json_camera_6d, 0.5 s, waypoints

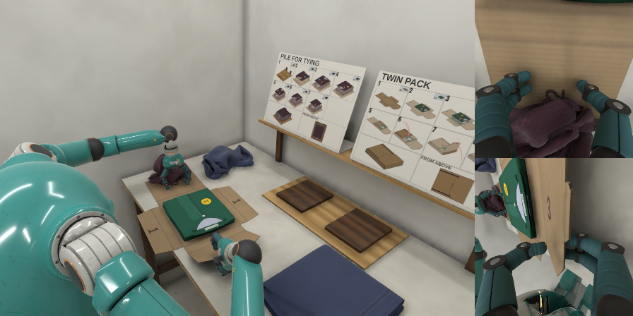R -64 298 965, -38 26 89, 34 93 -13, 16, tips 0 -19 129, 12 14 131, -12 14 130. L -269 114 1376, 6 91 42, -86 26 -43, 72, tips 0 45 145, 12 -44 147, -12 -43 146. Base. Camera 757, -1 -89 -47
{"right": {"position": [-0.064, 0.298, 0.965], "rotation": [0.861, -0.254, 0.441, 0.342, 0.931, -0.130], "gripper": 0.016, "thumb": [0.000, -0.019, 0.129], "index": [0.012, 0.014, 0.131], "middle": [-0.012, 0.014, 0.130]}, "left": {"position": [-0.269, 0.114, 1.376], "rotation": [0.502, 0.332, -0.798, -0.862, 0.261, -0.434], "gripper": 0.072, "thumb": [0.000, 0.045, 0.145], "index": [0.012, -0.044, 0.147], "middle": [-0.012, -0.043, 0.146]}, "base": [0.000, 0.000, 0.000]}

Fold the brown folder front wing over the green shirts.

{"right": {"position": [-0.064, 0.298, 0.966], "rotation": [0.861, -0.254, 0.442, 0.341, 0.931, -0.131], "gripper": 0.000, "thumb": [0.000, -0.011, 0.130], "index": [0.012, 0.005, 0.131], "middle": [-0.012, 0.005, 0.130]}, "left": {"position": [-0.269, 0.120, 1.379], "rotation": [0.502, 0.329, -0.800, -0.862, 0.270, -0.430], "gripper": 0.071, "thumb": [0.000, 0.044, 0.145], "index": [0.012, -0.043, 0.147], "middle": [-0.012, -0.044, 0.147]}, "base": [0.000, 0.000, 0.000]}
